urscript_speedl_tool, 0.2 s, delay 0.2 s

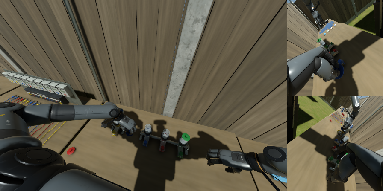R 371 577 108, 0 100 1, -90 0 44, 62, tips 16 7 124, 27 86 125, 6 86 124, -16 86 121. L -97 625 306, 0 100 0, -96 0 27, 7, tips 17 -35 123, 24 -55 124, 6 -60 125, -13 -52 121. Base. Camera 813, 0 68 73, 100 0 0

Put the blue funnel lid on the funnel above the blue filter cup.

speedl(in_tool([0.000, 0.000, 0.000, 0.00, 0.00, 0.00]), a=5) # right
rq_move(90) # right
set_thumb([0.000, 0.000, 0.000]) # right
set_index([0.000, 0.000, 0.000]) # right
set_middle([0.000, 0.000, 0.000]) # right
set_ring([0.000, 0.000, 0.000]) # right
speedl(in_tool([-0.132, -0.186, -0.070, 0.04, 0.05, 0.01]), a=5) # left
rq_move(255) # left
set_thumb([0.000, 0.000, 0.000]) # left
set_index([0.000, 0.000, 0.000]) # left
set_middle([0.000, 0.000, 0.000]) # left
set_ring([0.000, 0.000, 0.000]) # left
set_base([0.000, 0.000, 0.00])
